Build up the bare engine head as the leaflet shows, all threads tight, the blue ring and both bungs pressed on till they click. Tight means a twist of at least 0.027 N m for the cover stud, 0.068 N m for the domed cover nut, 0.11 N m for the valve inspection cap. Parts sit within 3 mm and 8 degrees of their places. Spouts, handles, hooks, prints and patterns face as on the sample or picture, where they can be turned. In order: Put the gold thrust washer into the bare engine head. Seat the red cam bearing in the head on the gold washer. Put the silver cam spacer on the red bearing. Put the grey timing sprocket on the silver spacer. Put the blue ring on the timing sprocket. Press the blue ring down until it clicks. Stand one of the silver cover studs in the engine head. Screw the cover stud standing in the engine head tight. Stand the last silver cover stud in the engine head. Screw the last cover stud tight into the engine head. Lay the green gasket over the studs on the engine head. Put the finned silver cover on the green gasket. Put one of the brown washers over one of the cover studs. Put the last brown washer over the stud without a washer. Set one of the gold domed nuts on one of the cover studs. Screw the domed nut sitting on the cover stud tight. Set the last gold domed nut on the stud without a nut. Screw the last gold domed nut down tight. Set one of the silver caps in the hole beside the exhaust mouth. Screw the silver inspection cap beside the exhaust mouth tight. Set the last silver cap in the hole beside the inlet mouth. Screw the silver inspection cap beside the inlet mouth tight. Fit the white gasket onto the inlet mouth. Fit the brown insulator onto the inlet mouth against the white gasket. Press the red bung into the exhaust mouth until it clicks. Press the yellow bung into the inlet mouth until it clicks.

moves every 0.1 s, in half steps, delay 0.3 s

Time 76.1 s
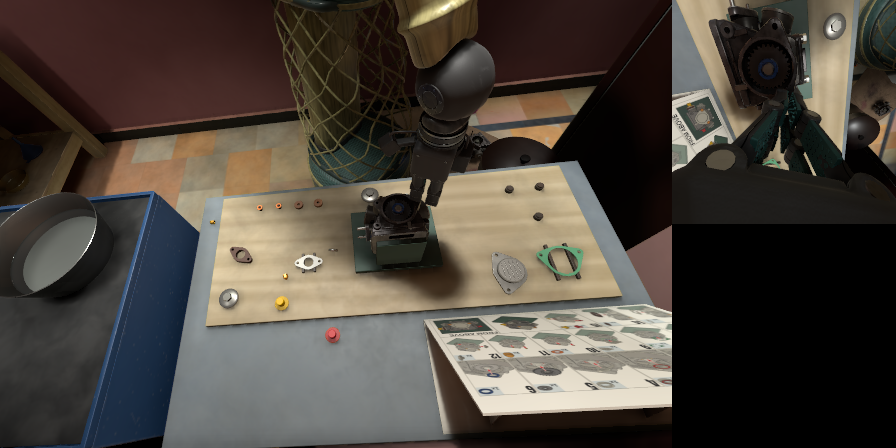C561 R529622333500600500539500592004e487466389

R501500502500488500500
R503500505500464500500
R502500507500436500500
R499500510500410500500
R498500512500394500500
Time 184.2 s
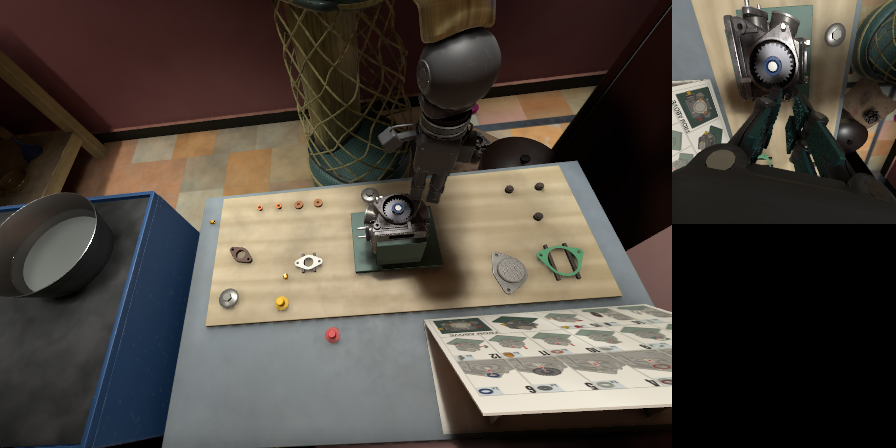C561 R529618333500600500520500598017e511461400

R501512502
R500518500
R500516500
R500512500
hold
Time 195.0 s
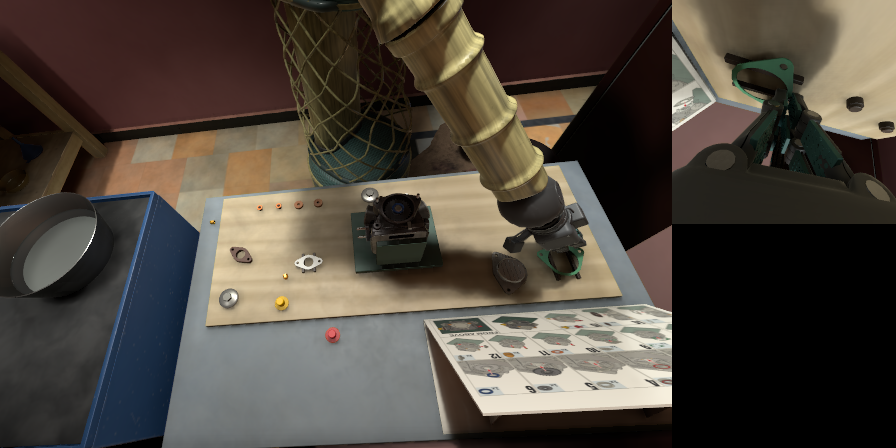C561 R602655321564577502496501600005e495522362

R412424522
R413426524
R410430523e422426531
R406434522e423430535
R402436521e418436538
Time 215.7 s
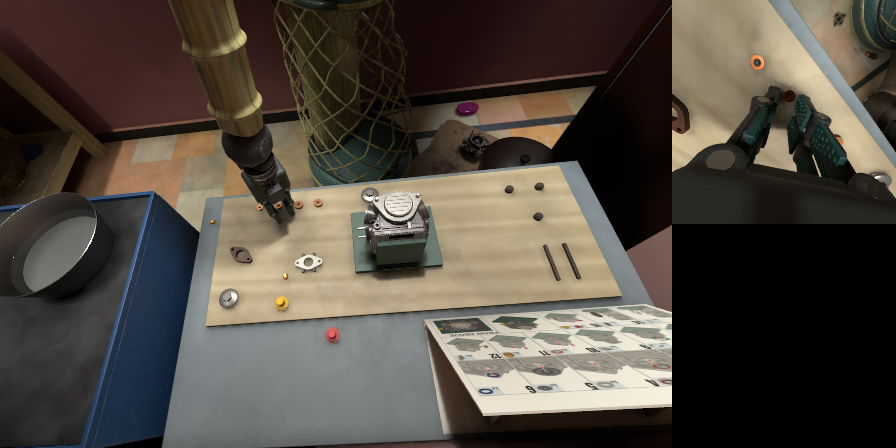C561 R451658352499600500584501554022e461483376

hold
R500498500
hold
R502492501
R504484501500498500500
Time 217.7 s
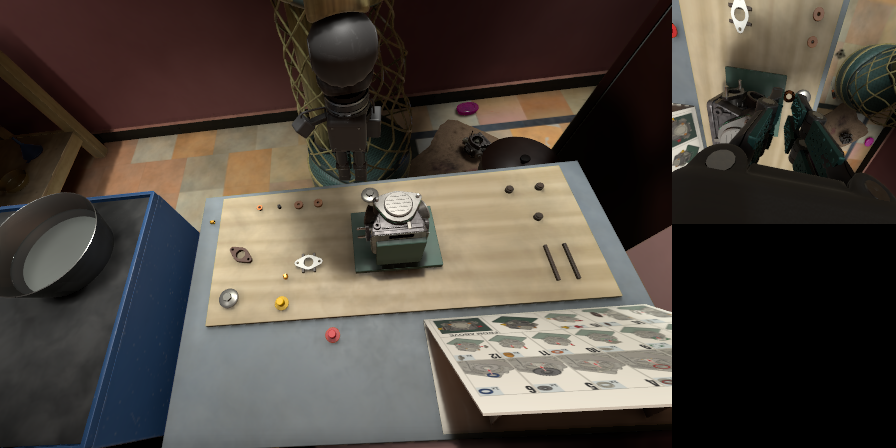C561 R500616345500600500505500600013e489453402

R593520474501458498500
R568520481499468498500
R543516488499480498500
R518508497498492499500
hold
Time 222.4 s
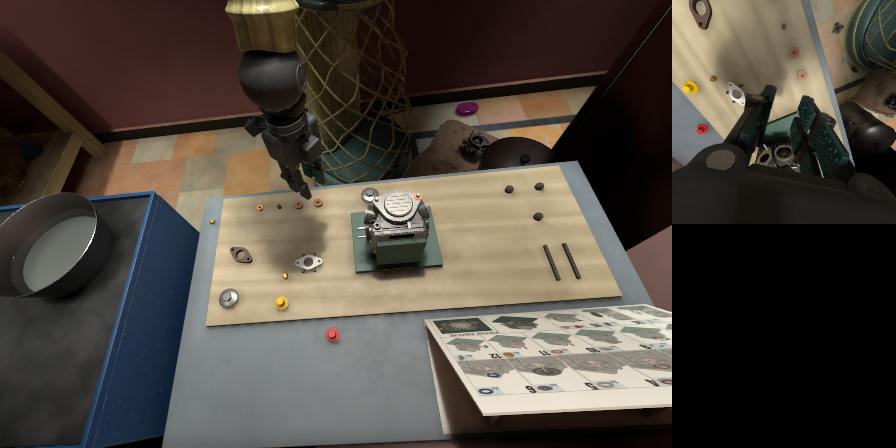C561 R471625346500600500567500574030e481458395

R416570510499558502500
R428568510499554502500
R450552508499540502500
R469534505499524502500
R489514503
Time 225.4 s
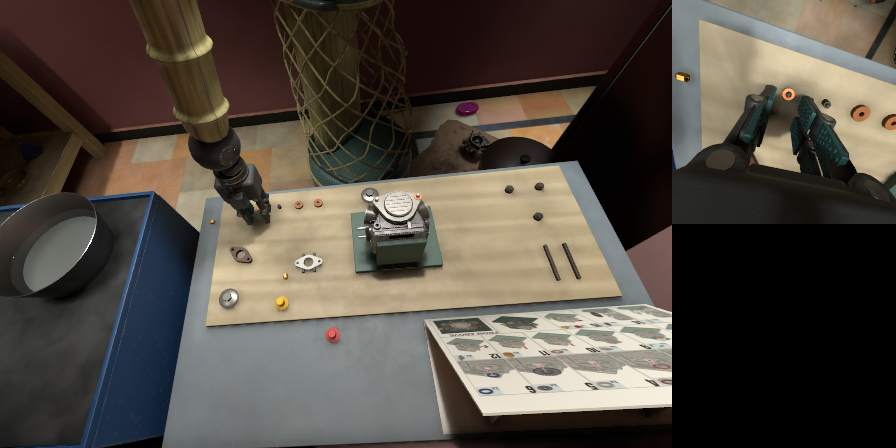C561 R437658350500600500600500505030e454484377

hold
R500498500502500501482
hold
hold
hold
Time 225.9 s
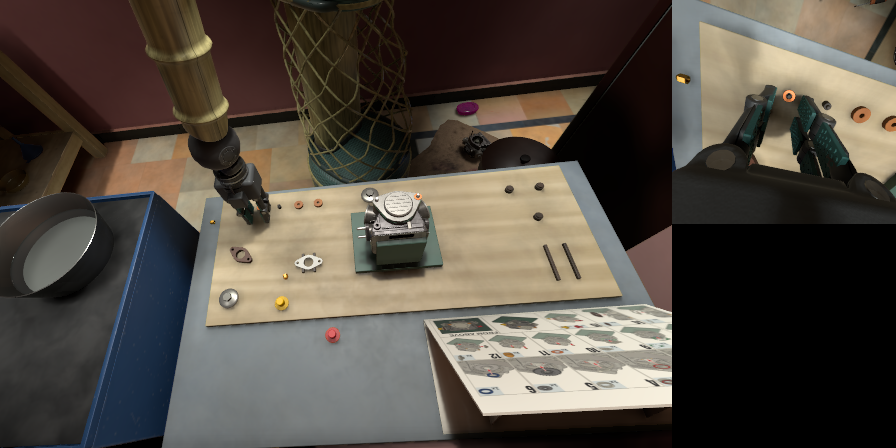C561 R437658350500600500600500505030e454484377

R501496502498500499497
R504490501
R520480497499510502500
R544466492499526502500e574476505
R573456486500540500500
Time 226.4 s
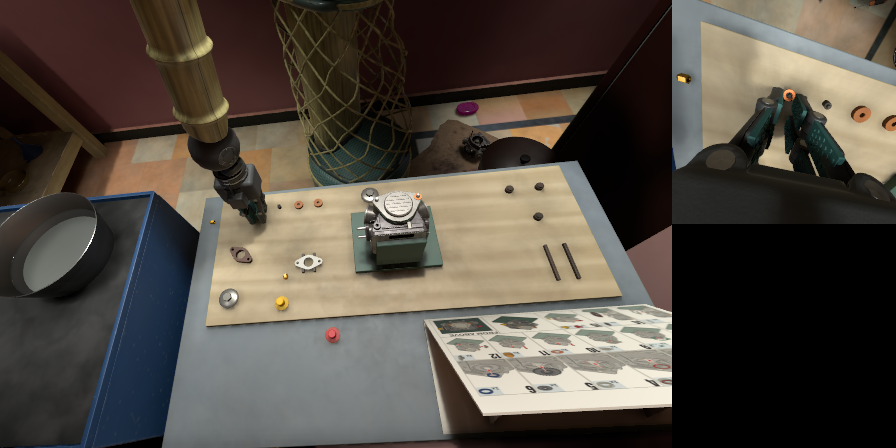C561 R436658350500600500600500504014e455484377

R596450485500554500500
R610446481500562500500
R611444479500564500500
R609442478500564500500
R604438475500564500500
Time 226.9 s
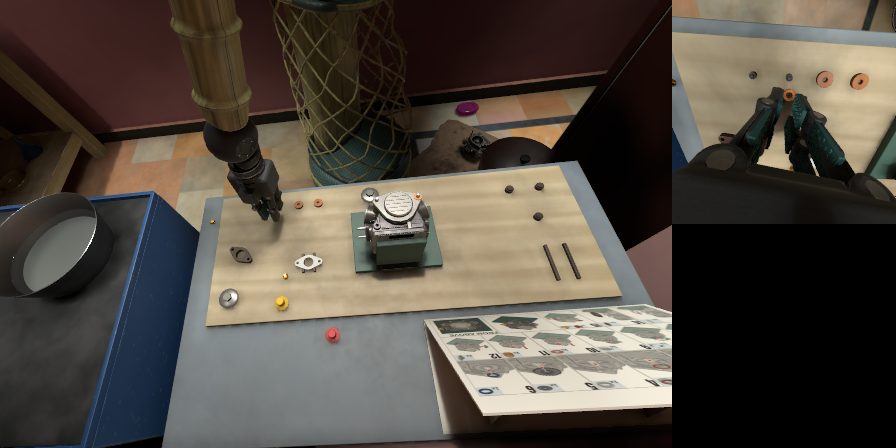C561 R450649347500600500597500476014e476477379

R598436471501564498500e663508561
R593434469501564498500
R593434469501564498500
R590436471500562500500
R573452478500550500500
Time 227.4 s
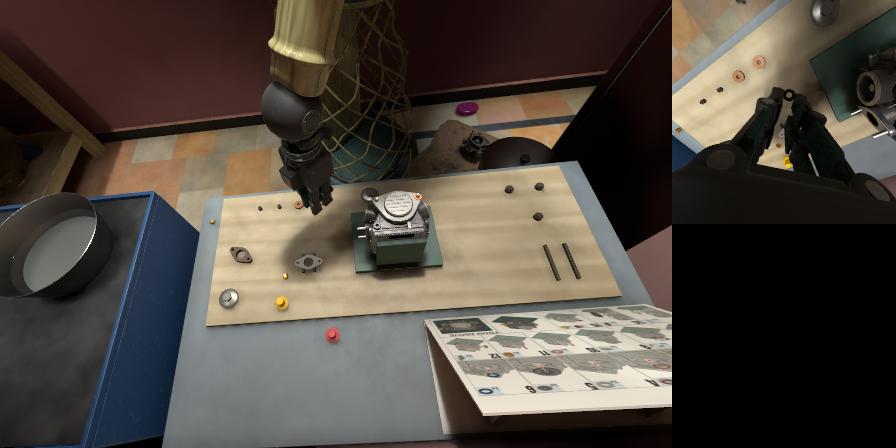C561 R479633340499600500566500425014e521474393

R553474482500536500500
R527494487501522498500
Re510508503
R500498500
hold
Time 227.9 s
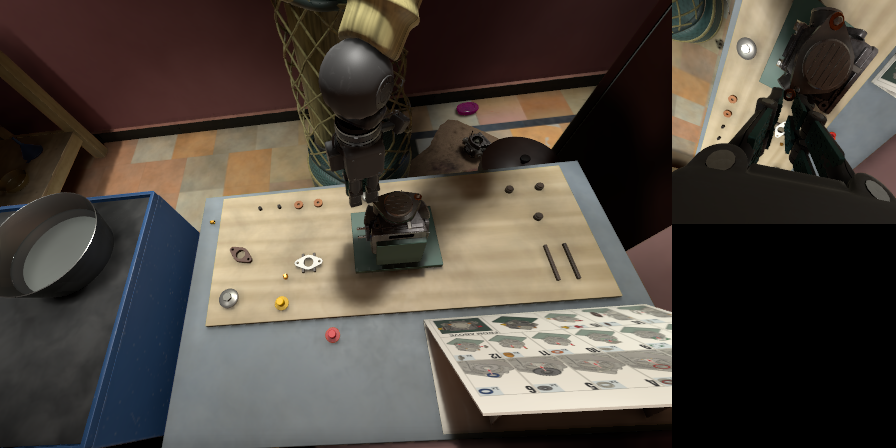C561 R501619333499600500522500402014e549479408

hold
R499504502
R500508500
R500512500
R500512500
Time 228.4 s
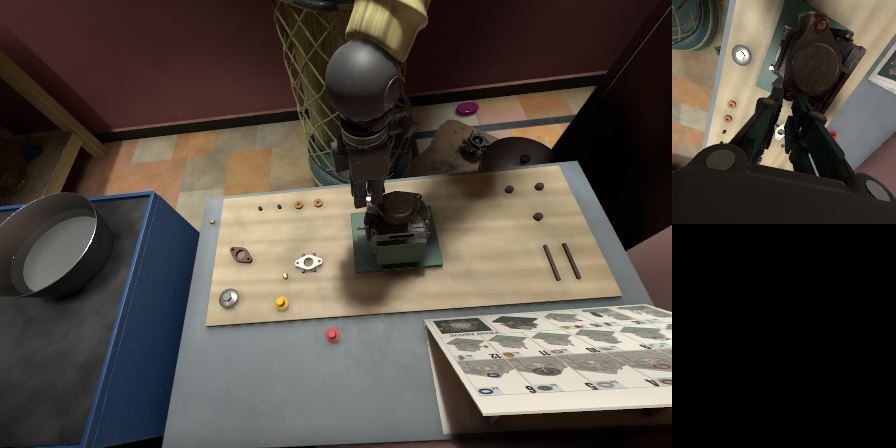C561 R502619333500600500518500402014e550480409

R499510502
R499508502
hold
hold
hold
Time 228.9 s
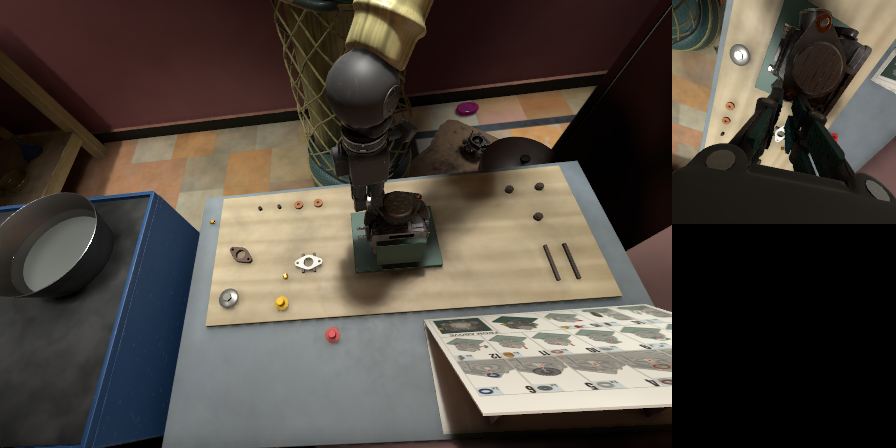C561 R502621332500600500518500402014e550481407

hold
R500500500500500500505
hold
hold
hold
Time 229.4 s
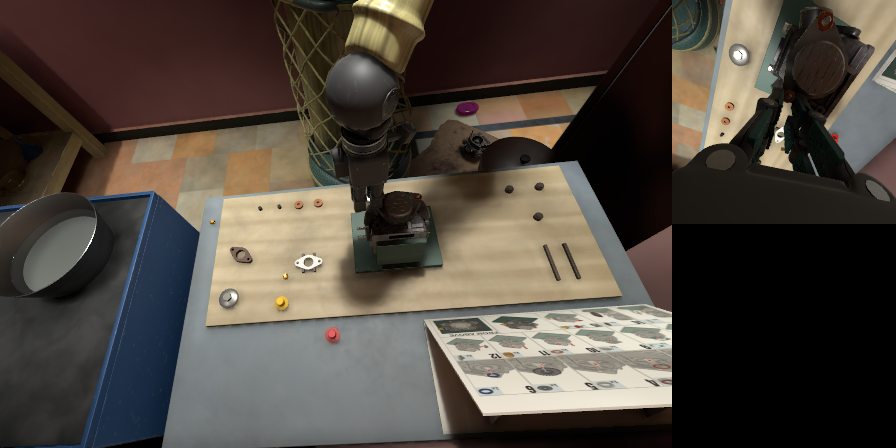C561 R502622332500600500518500402013e550482407

R501494502
R501486502
R499484502
hold
R500498500
hold
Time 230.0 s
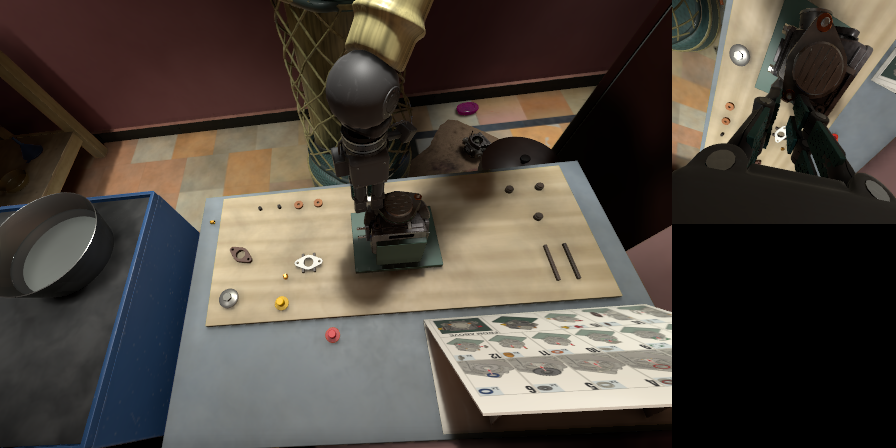C561 R502621332500600500518500402018e550481407

hold
R489498495498508501512
R475500486496520501500
R458508473494538498500
R442518462493552496500e479528458
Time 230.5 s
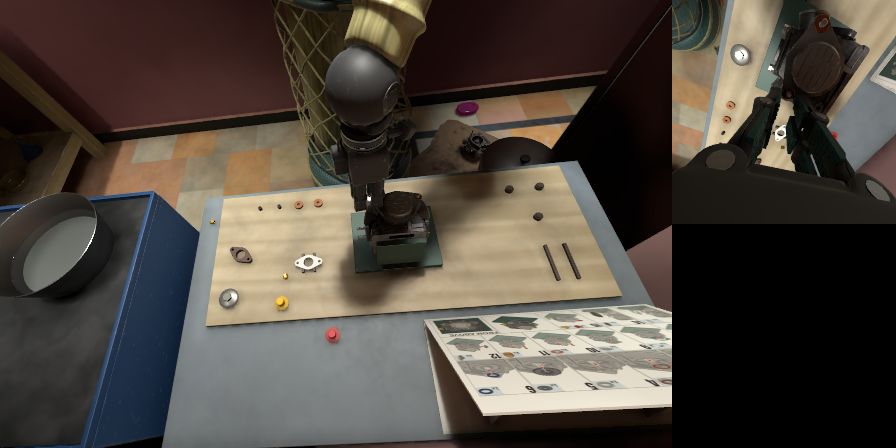C561 R502620332500600500518500402018e550481408

R432524457491558495500e473534450
R430530456491562495500e467536449
R430536460492564493500e462538447
R434540464490564491500e461540449
R435546466490562491500
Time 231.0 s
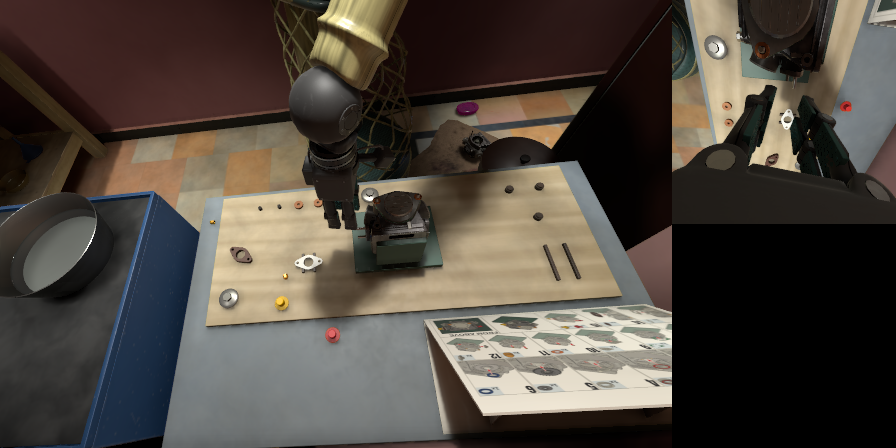C561 R490623324501600495481495402030e545486399

R435550466490562491500
R439554467491562489500
R440556472491562487500e450544452
R445558473491560487500
R455558476493556489500
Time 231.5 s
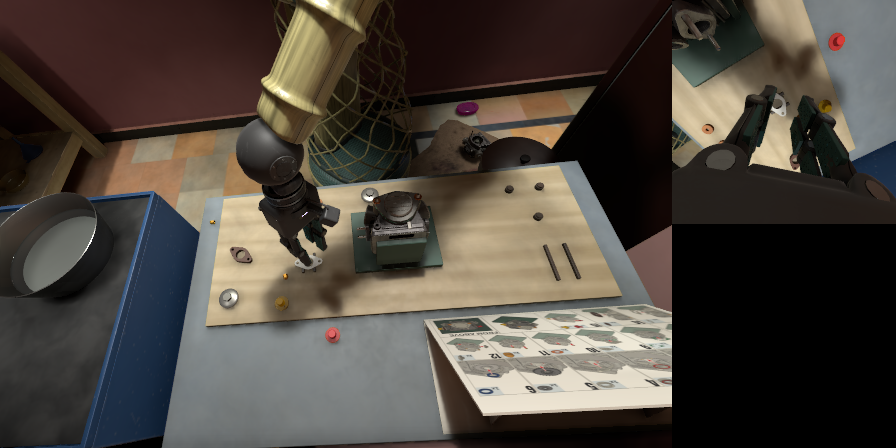C561 R471635314502599486428492431030e534497385

R468544482495542490500
R480528490496526493500
R493512496497512497500
hold
hold
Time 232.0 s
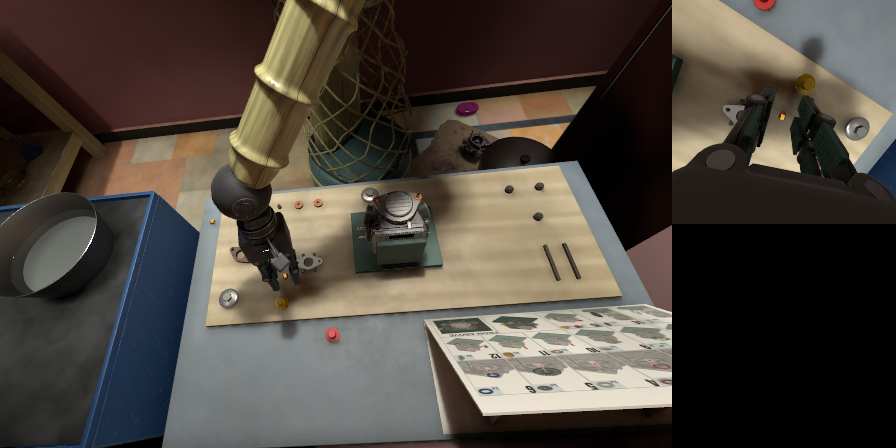C561 R457650307504598478403498476030e521508374

hold
R501504502500494500489e502506499
R503510503500488500500e495510494
R504520501498486499500e493510494
R501524502498488499500e488516490
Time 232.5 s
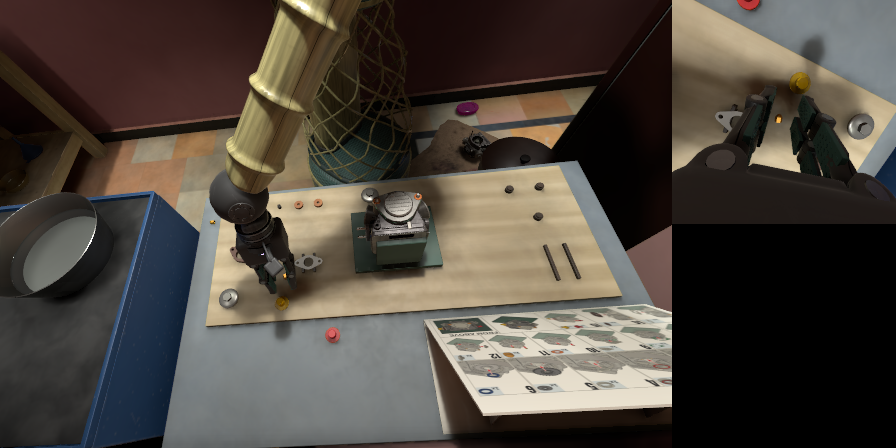C561 R456652306504597477402499481030e519509373

R501522502500492500500e490516491
R501514502
R501506502
hold
hold
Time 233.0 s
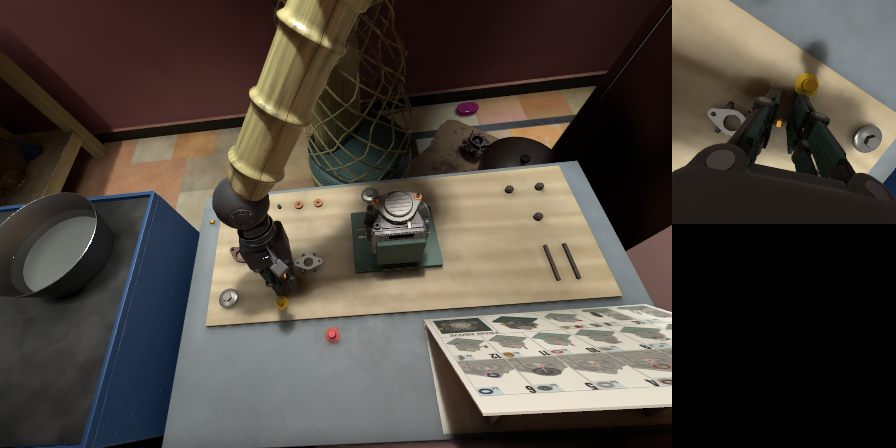C561 R457657307506597477404500471019e517512371

R500500500500500500489
hold
hold
R502498501500500500496
hold
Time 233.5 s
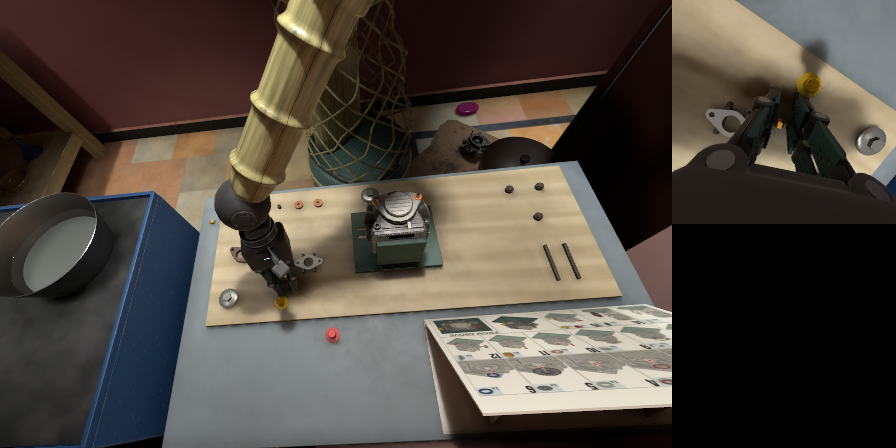C561 R457658307506597477404499471017e517513371

hold
R499498502500500500504
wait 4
R502494501
R503488503497498497500
R512474510493492489500
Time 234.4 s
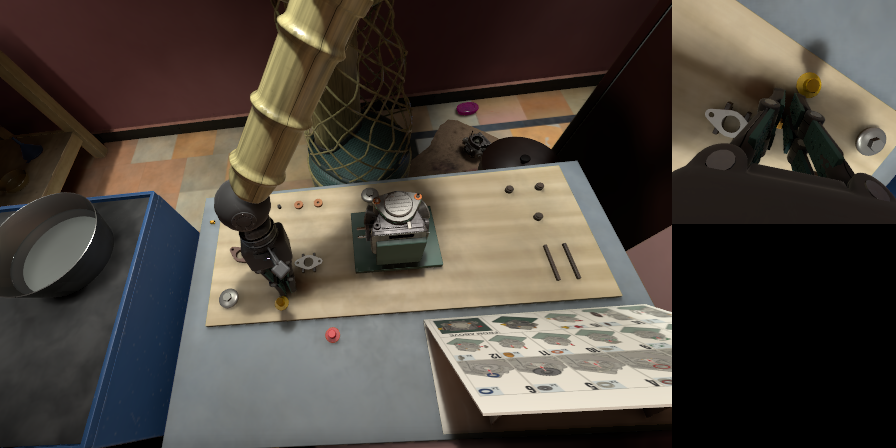C561 R457658307506597477404500471010e517513371

R519462520487486480500
R529450529480478469500e425430505
R537446536474472461500e409432504
R544444540471470458500e399442503
R546444541467470457500e393454502
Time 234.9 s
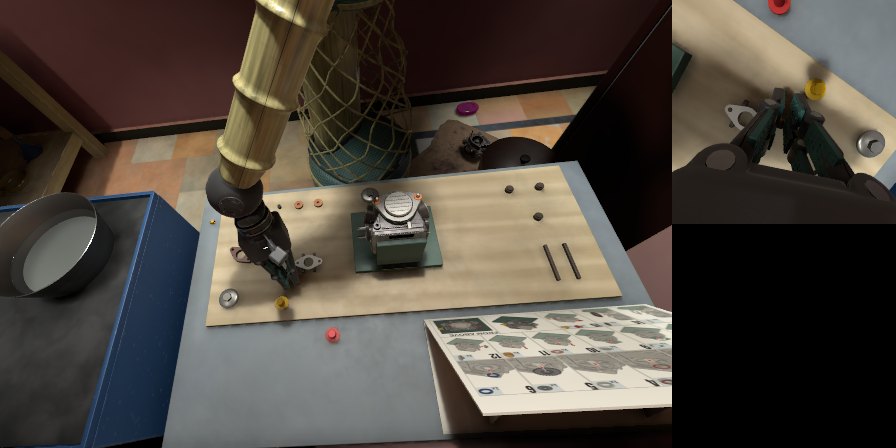C561 R460652309518594471407507464010e511505371

R546446541465472456500e394470500
R549446540463472456500e392484497
R551446538461474457500e395496496
R551448538461476457500e397508494
R553450539458478458500e402520494
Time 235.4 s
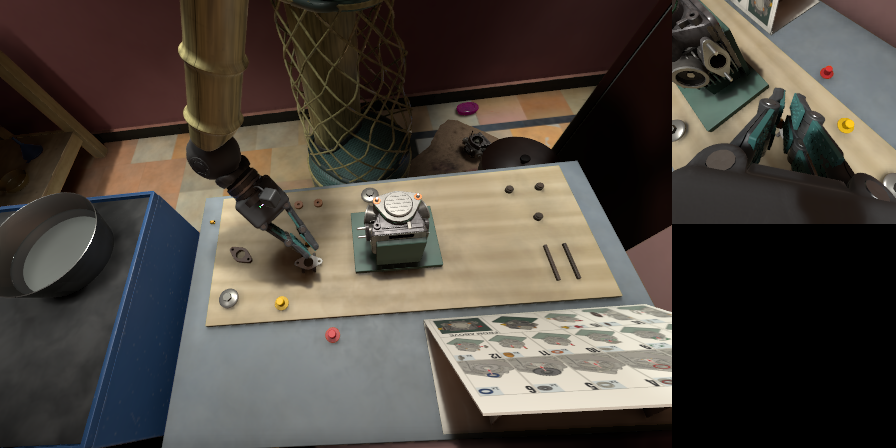C561 R472638320560568457427524436010e486490372

R558452538456480458500e407532491
R561456535456482458500e412544488
R563460533456484458500e416556488
R564468530458486458500e421570485
R560476522461488461500e434576484
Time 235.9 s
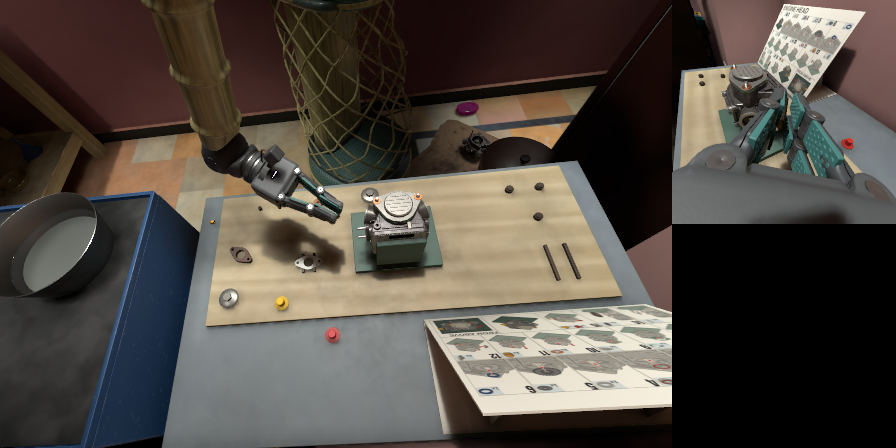C561 R487624329586522454450518415010e461492371

R545486516469492472500
R531494509480496482500
R515498505490498491500
hold
hold
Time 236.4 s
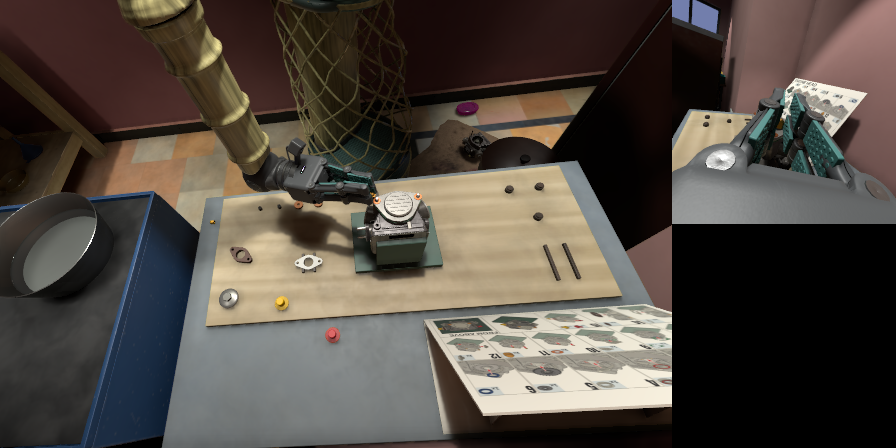C561 R502618335590479462462501408010e442508368

hold
hold
R501498502
R501500502
hold
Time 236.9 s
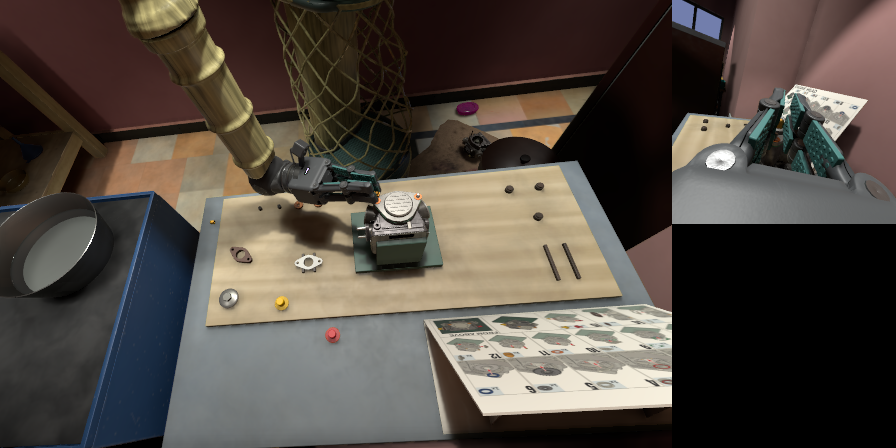C561 R503618335590476463462500407010e440512368

hold
hold
R501502502
R502506501
R502512501
R500514500
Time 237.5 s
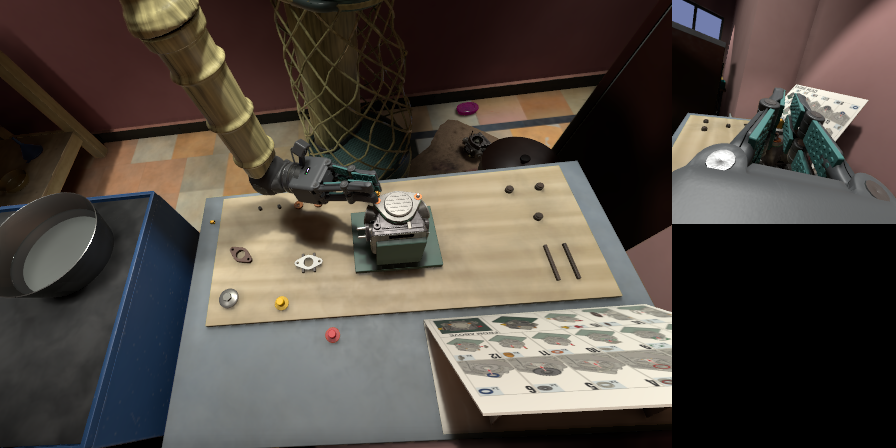C561 R503618335590476463462500407010e440512368

R499512502
R501506502
R501502502
hold
hold
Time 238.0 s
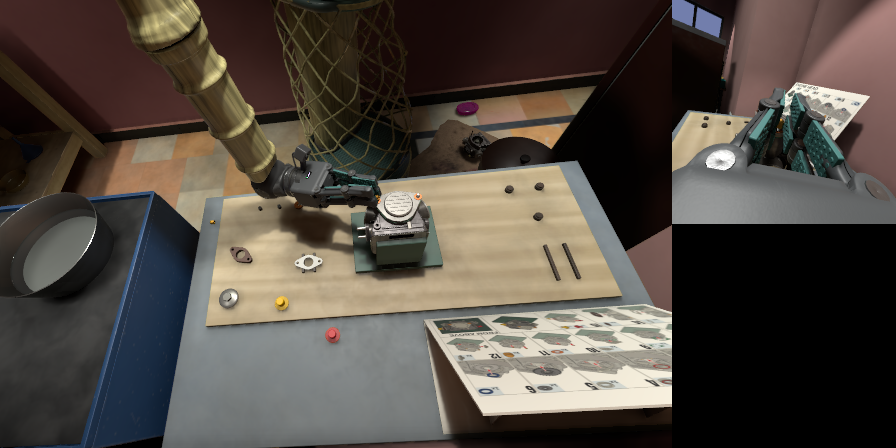C561 R503621335590476463462500407010e439515367

R501502502502500501510
R501502502502500501505
hold
hold
R499496502
R497490503
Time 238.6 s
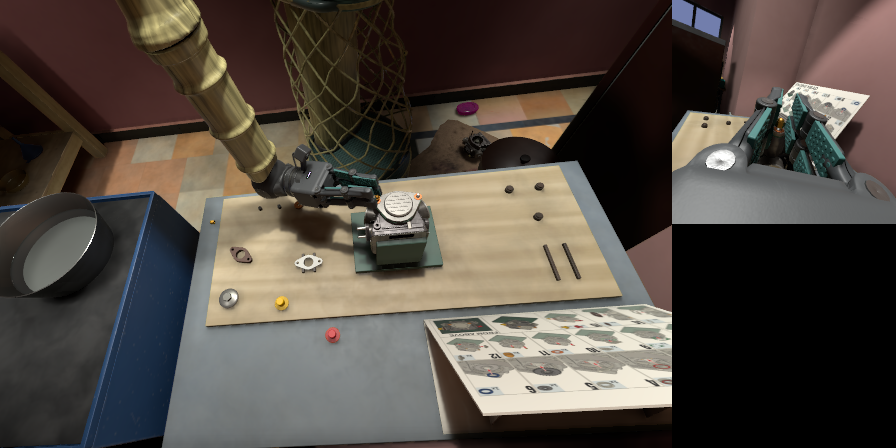C561 R503622335590476463462500408016e439516367

R495484503498500506500
R493480504498500514500
R493480504496500526500e558430509
R497482503496502543500
R502486501494502555500
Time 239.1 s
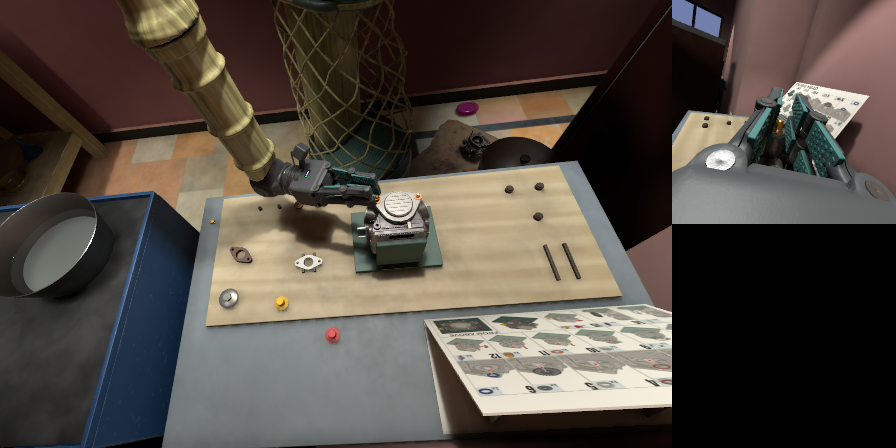C561 R502620336590478463462500407015e440513367

R506488500492498560500
R506490500494496561500e639410537
R507492498494494561500e650422543
R507494496496490561500
R506494495498488562500
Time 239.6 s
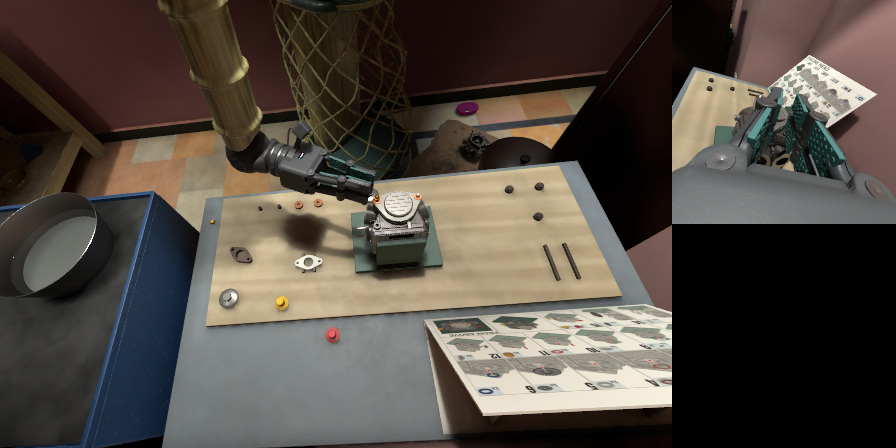C561 R501616335592514463466481408015e463489373

R503496490498484562500
R503500490500482563500e664480568
R507500492502480563500e665500568
R509498492503478561500e657516568
R506502493505476560500e646534562
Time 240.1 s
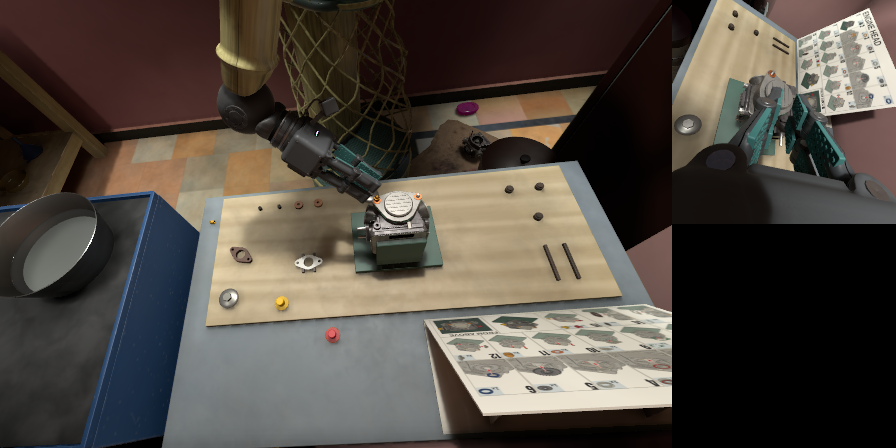C561 R502614334574561471492465407015e503473387

R502508492509474559500e639552558
R500510492512472558500e630568553
R504512495515472555500e617578547
R503510497513476548500e597578539
R501508498511482534500
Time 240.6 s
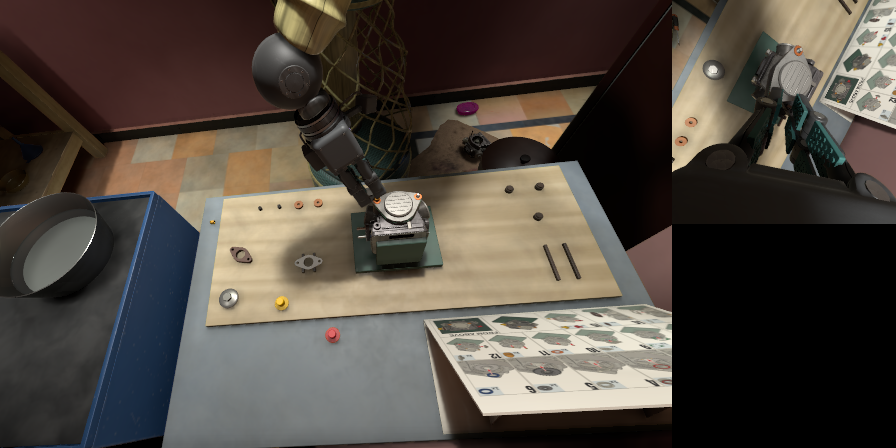C561 R502614332535593486530475408015e543478403

R500506500506490521500
R498504501503496509500
hold
hold
R502504501
